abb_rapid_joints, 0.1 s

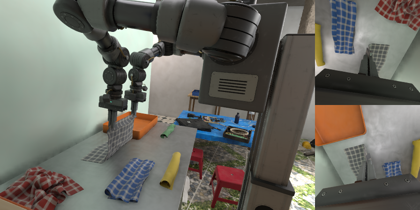R joints 99 8 -118 95 -62 4 78, 524 -85 198, 4 0 -100, -99 -14 -4, 2. L joints 100 16 -120 107 -62 0 97, 492 135 197, 5 0 -100, 99 14 5, 2. Torso joints 834. Base. Camera 34 686 452, 40 -89 -21, -90 -43 8
T_ROB_R: MoveAbsJ [99.2,8.3,-118.3,94.6,-62.2,4.5,77.8], vmax, fine, tool0;
T_ROB_R: g_MoveTo 2.5;
T_ROB_L: MoveAbsJ [100.5,15.7,-119.6,106.5,-61.8,-0.4,96.9], vmax, fine, tool0;
T_ROB_L: g_MoveTo 2.4;
Set_torso [833.6];
Set_base [0.0,0.0,0.0];

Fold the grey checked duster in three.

T_ROB_R: MoveAbsJ [99.4,7.9,-118.3,91.3,-61.7,4.8,75.4], vmax, fine, tool0;
T_ROB_R: g_MoveTo 0.0;
T_ROB_L: MoveAbsJ [100.9,15.7,-119.7,103.7,-61.9,-0.2,94.4], vmax, fine, tool0;
T_ROB_L: g_MoveTo 0.0;
Set_base [-0.1,0.0,0.0];
